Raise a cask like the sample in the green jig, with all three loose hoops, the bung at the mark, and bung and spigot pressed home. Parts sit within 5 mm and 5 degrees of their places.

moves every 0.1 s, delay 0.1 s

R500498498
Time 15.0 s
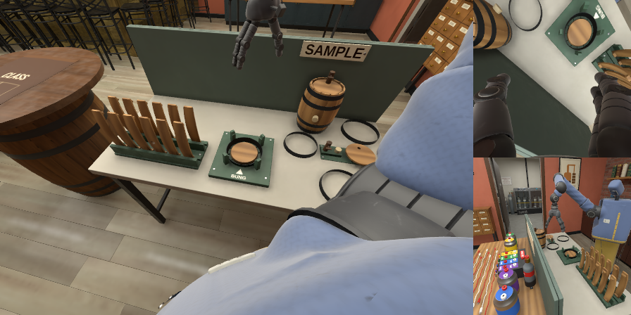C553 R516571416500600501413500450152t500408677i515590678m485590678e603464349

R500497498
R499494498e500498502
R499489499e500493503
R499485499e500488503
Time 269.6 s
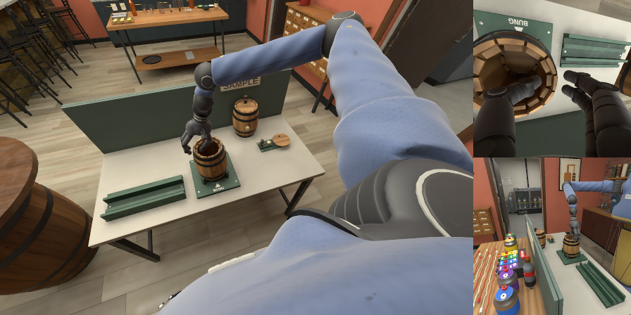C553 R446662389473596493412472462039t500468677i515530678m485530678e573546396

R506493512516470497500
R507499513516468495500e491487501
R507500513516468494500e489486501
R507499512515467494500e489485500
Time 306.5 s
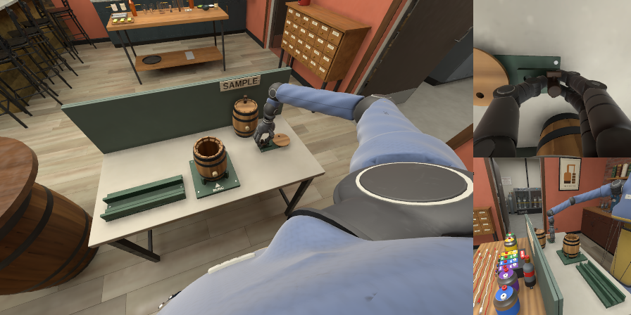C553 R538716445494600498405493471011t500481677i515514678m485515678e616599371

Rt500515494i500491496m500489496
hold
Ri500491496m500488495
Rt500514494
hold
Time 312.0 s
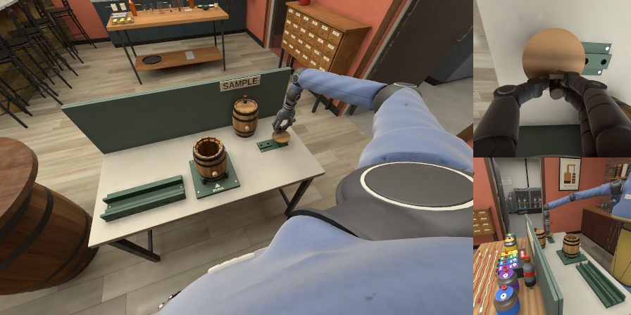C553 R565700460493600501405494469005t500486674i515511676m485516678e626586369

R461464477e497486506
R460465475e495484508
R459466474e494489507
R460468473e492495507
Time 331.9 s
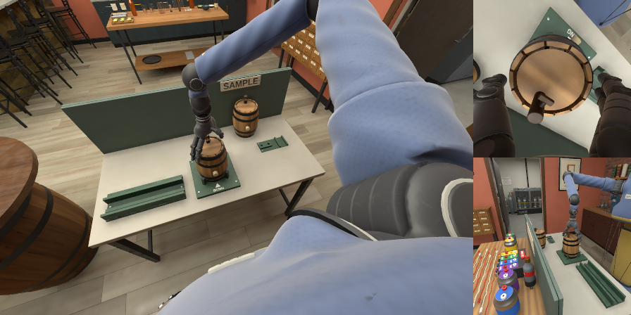C553 R461668394500600501440501420152t500405675i515594676m485595675e553526396

Rt500502502i500498502m500498502
Rt500508501i500492502m500491503
Rt500511502i500489502m500486503
Rt500508501i500495501m500494501
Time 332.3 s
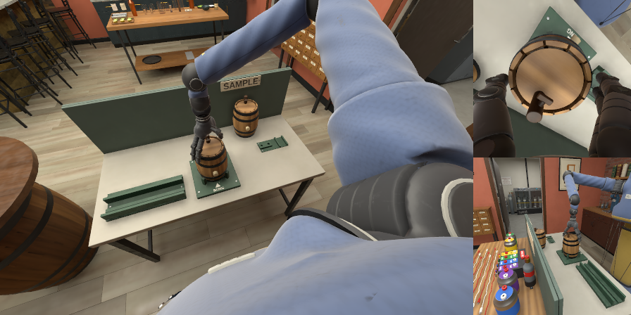C553 R461668394500600501440501420152t500413677i515586678m485587678e554526396

Rt500498501i500502500m500502500
Rt500504503i500498502m500498502
Rt500511505i500492504m500492504
Rt500517504i500486504m500485504
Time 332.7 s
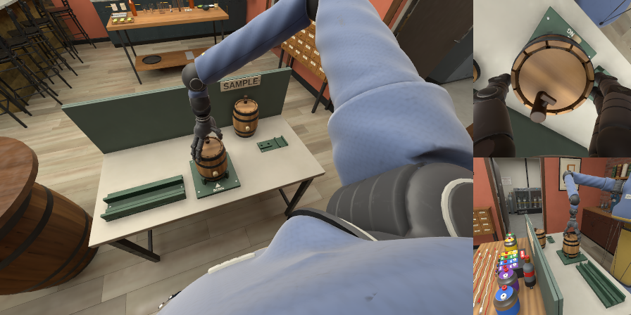C553 R461668394500600501440501420151t500413678i515587679m485587679e554526396

Ri500487503
hold
Rm500488503
Rt500516504
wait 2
R499499497
R499499496501500500500
R499500495
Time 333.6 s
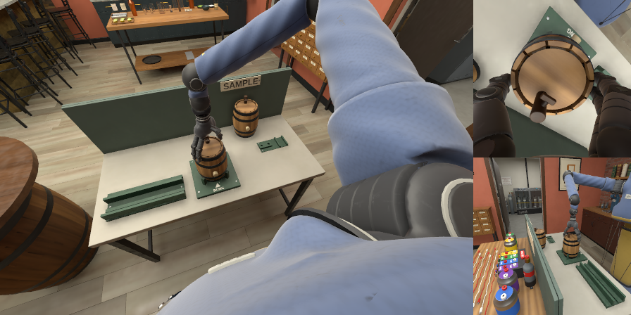C553 R461668393500600501440501420149t500414678i515585679m485586679e553526396

R499500496501500499500
R499500497
hold
hold
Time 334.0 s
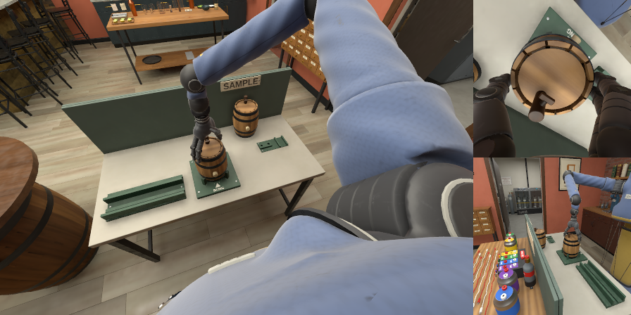C553 R461668393501600502440502420149t500414678i515585679m485586679e552525396

Rt500508503i500495502m500494502
Rt500499500i500500501m500500501
Rt500499500i500502500m500502500
Rt500498500i500503500m500503500
Rt500497500i500504499m500504499
Rt500494498i500506498m500505498
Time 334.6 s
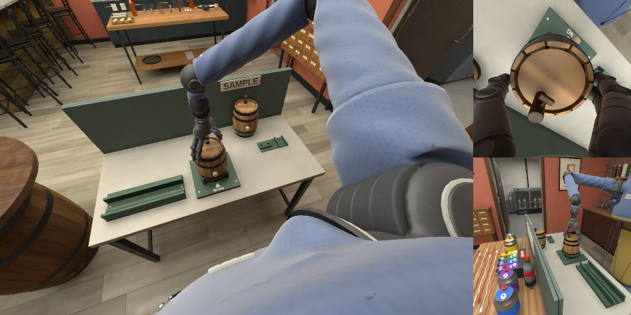C553 R461668393501600502440502420152t500411677i515588679m485589679e552526396

Rt500494498i500505498m500505498
Rt500496498i500504498
Rm500502499
hold
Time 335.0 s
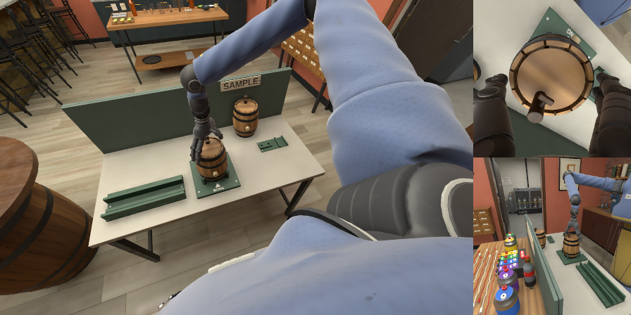C553 R461668393501600502440502420152t500405675i515594676m485594676e552526396

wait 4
R500493498t500494496i500506496m500506496
R500483498
R502474499500497502500
R507470501499493505500i500503498
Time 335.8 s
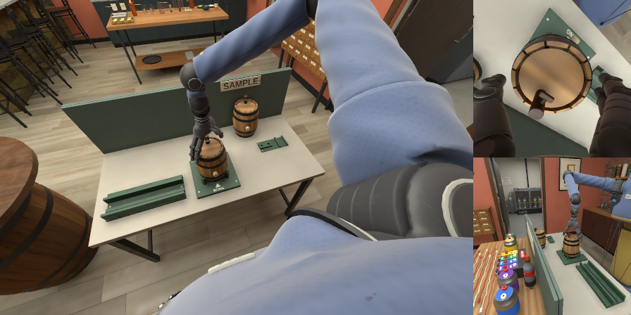C553 R461664392500600502440502420152t500400672i515598673m485598673e555523395

R516475504498488509500t500499499e551495492
R522484507497483513500e567504489
R526492508497479516500e575513485
R527495509498478517500
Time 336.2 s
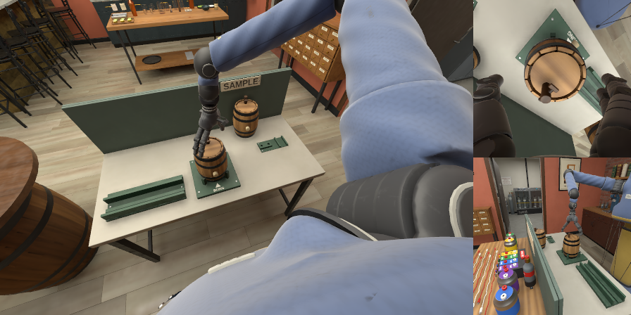C553 R468655395486599498459492409152t500399671i515600672m485600672e581523391

R526497508499479518500
R527502509501480518500
R530509509502480518500
R531515508503481519500e565545471
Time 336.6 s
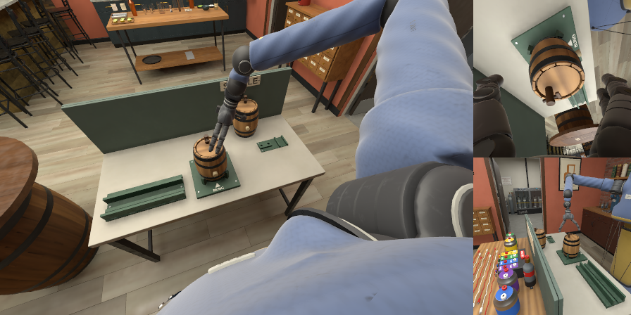C553 R478655399464593490491485401152t500399671i515600672m485600672e609533381

R532518509504482519500e562553469
R534520510505483519500
R530517509505485518500
R524514506505488515500
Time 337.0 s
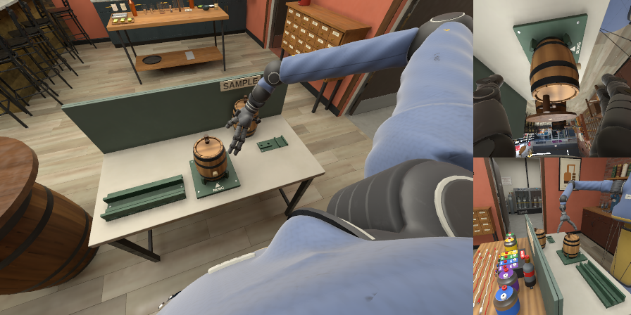C553 R491663404444581482521493403152t500399671i515600672m485600672e630550370

R516509504504492510500
R507504501502496505500
hold
hold
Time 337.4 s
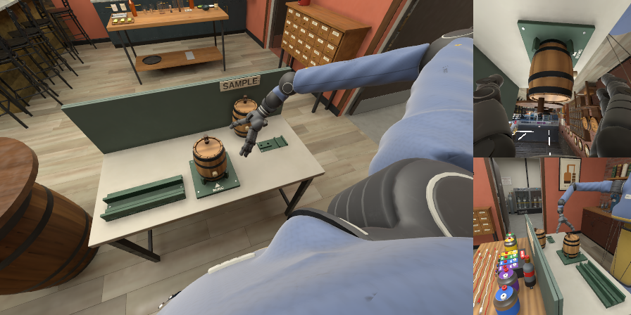C553 R497667405436574479532500405152t500399671i515600672m485600672e634552366

hold
hold
hold
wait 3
R498499498
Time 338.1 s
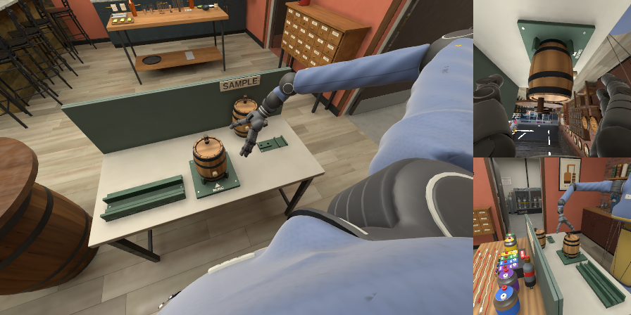C553 R497667405436574479532500405152t500399671i515600672m485600672e634552366

hold
hold
hold
R491498497501499497500m500499500
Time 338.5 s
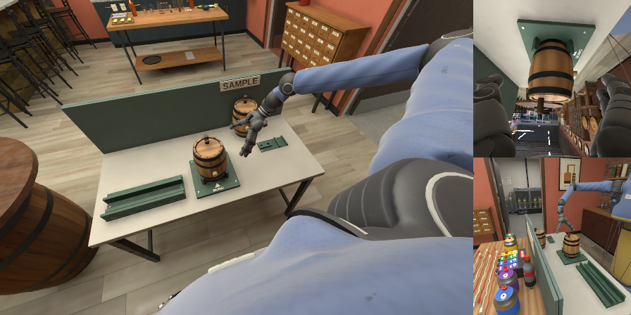C553 R497667405436574479532500405152t500399671i515600672m485600672e634553367

R481498495501497494500t500506503i500495502m500495502
R471497493501495490500t500502501i500498501m500498501
R465498493500494488500t500508504i500494503m500494503e453483534
R462497492500494487500t500512505i500490504m500490504e444481535
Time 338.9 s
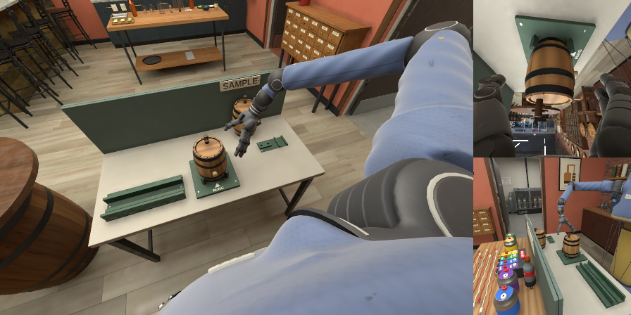C553 R486667403447582476537497407152t500402672i515597673m485597674e620548377

R463498492501494487500t500515506i500488505m500489505e442483532
R464499490501494488500t500493497i500505498m500505498e441485529
R467500490500494490500t500488496i500509497
R472503490500496493500t500488495
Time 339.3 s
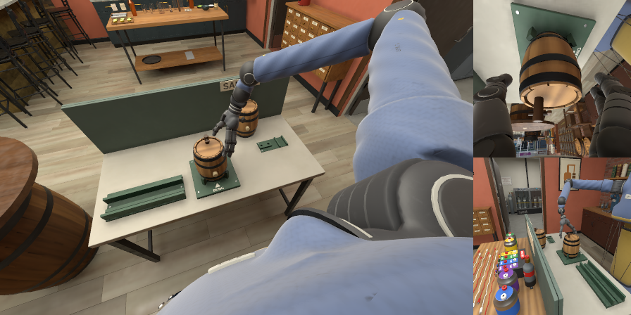C553 R472668400464589472544490411152t500404674i515595675m485594675e596542389

R480507490t500496498
R486507490
R489507491500500500500
hold
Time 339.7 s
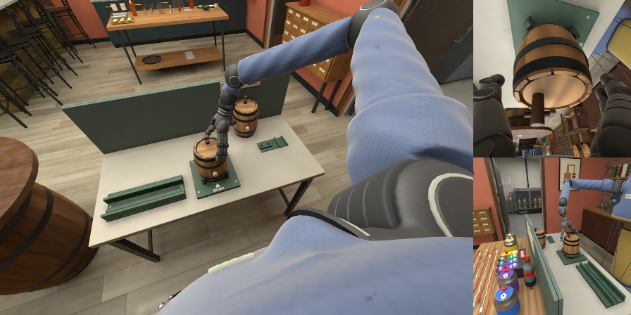C553 R465671396467590472545489411152t500400672i515599674m485598673e588543392

R497500497
hold
Rt500509504i500490504m500493504
Rt500513505i500487505m500490505
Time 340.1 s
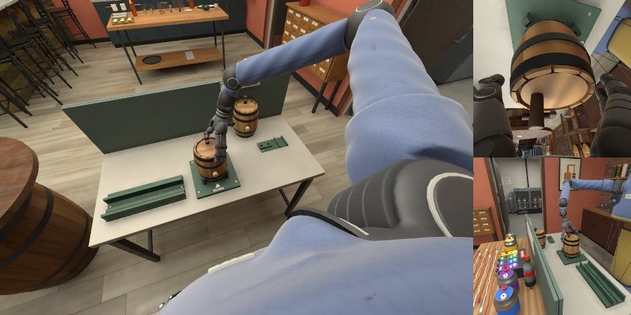C553 R465672396467590472545489411152t500401673i515597674m485597674e587543392

Ri500488504m500490504
Rt500506502i500491502m500490502
Ri500494500m500498501
Rt500489496i500495500
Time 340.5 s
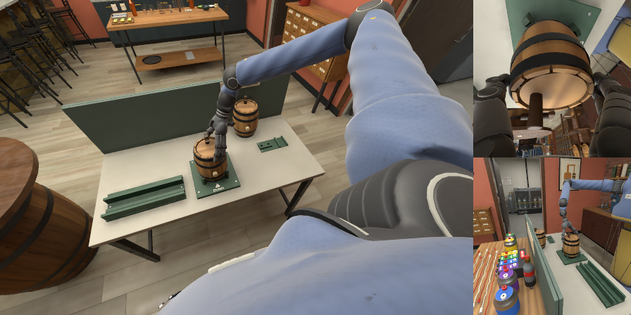C553 R465672396467590472545489411152t500411676i515584678m485588677e587543392

Rt500496500i500499501m500496502
Rt500505503i500493503m500489503
Rt500520507i500485503m500480503
Rt500521507i500483503m500481503
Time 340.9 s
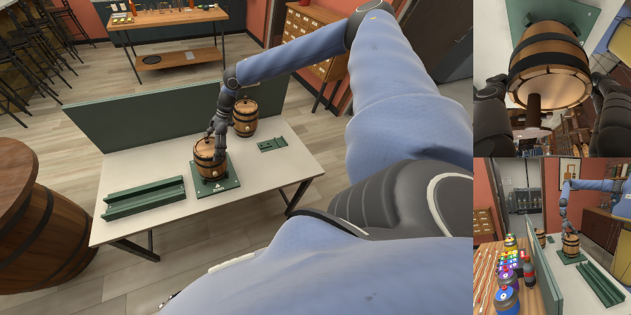C553 R465672396467590472545489411150t500409677i515580679m485584679e587543392

Ri500485502
Rm500482503
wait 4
R500498499
hold
hold
hold
R500499498499500499500
R500500498
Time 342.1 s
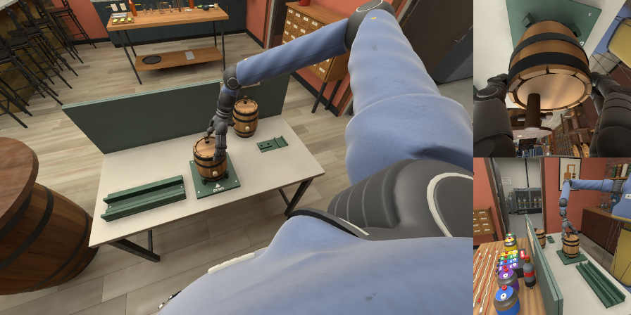C553 R465672396467590472545489411150t500409677i515579679m485583678e587543392

R500501497498500499500
R501501496497500499500
R501502496497500498500
R501502497497500498500t500518506i500487502m500482504
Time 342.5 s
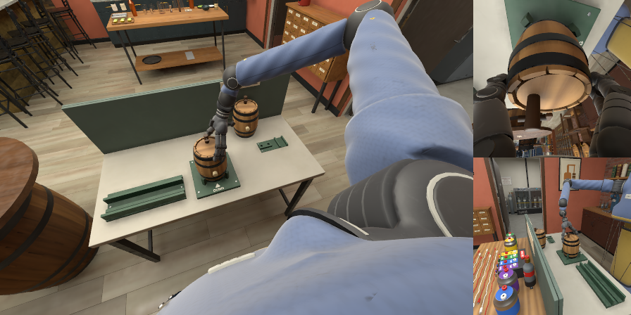C553 R465672396467590470545487412150t500408676i515579679m485583678e587544393

R501503497496500498500
R501504496496500498500
R501505496496500497500
R501505496496500497500i500490502m500484503
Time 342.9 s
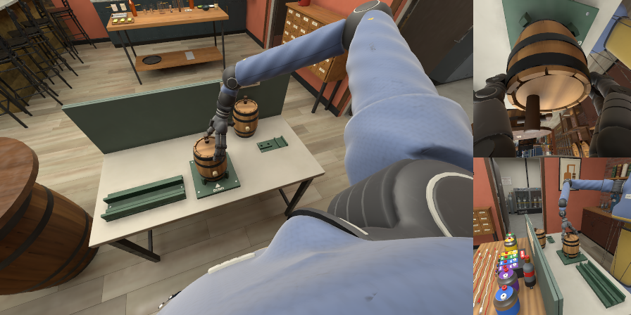C553 R465672396468589469545485412151t500406676i515577679m485582678e586544393

R501505496496500497500
hold
hold
R502504496498500498500
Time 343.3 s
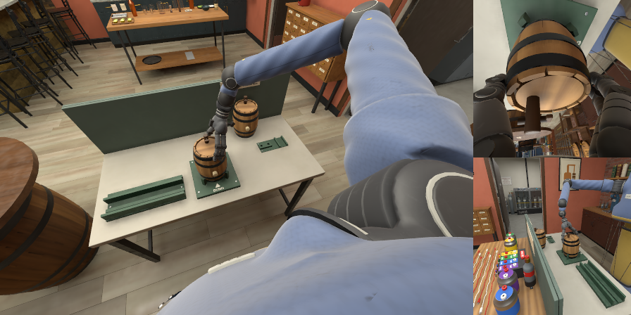C553 R465672396469589468545484412151t500406675i515577679m485582678e585544393

R502503496498500499500
R502502496499500499500
R502502497500500499500
R502501497500500499500e497500500
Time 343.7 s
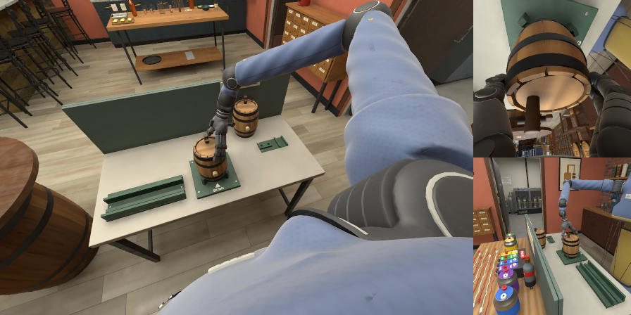C553 R465672395468590469545486412151t500407676i515578679m485582678e586544393

R501500497500500500500e499498500
Re499500500
hold
Rt500519507m500482504
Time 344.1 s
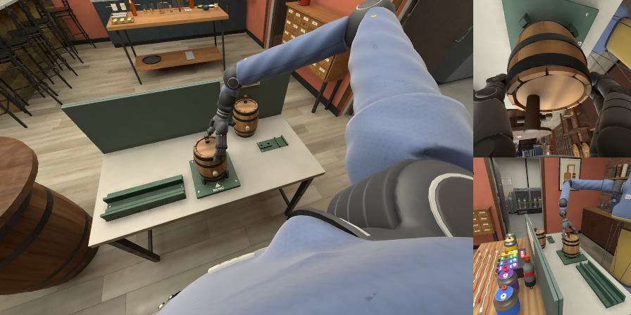C553 R465671395467590470545487412150t500407676i515578679m485582678e587542392

hold
hold
R501501497500500499500
R502501495501500499500
hold
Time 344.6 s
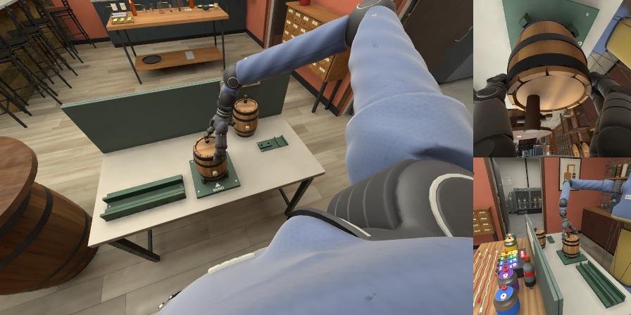C553 R465671395468590471545488412151t500407676i515578679m485583678e587542392

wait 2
Rt500509503i500495501m500491502
Rt500499500i500499500m500499500
Rt500498499i500502500m500502500
Rt500498499i500503500m500503500
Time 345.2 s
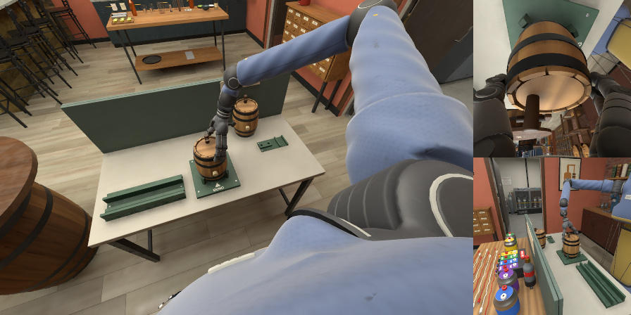C553 R466671395468590472545488411152t500404675i515579679m485584678e587542392

R500500498499500500500t500498499i500504501m500504501
Rt500494496i500512498m500510498
Rt500491494i500515496m500511496
Rt500494495
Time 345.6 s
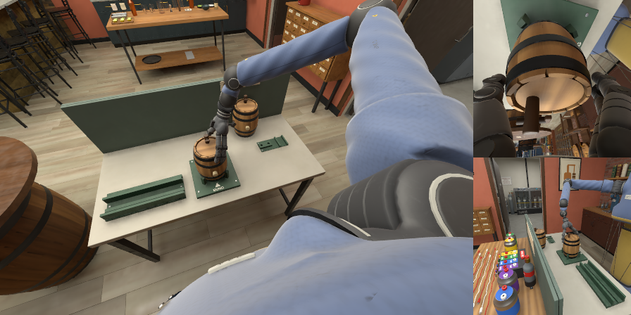C553 R466672394468590471545487412152t500399672i515590677m485593676e587542392

R499498499t500500499i500507497
Rt500504503
Rt500504503i500502499
hold
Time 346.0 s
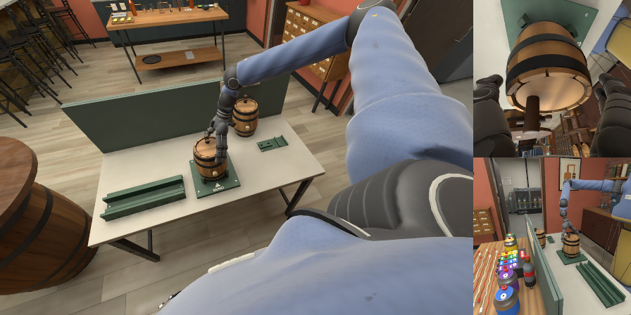C553 R466671394468590471545487412152t500399672i515597675m485597674e587542392

R503496501t500499499i500504497m500503498
R509490506i500503498
R517487509501501502500
R526488511501503505500
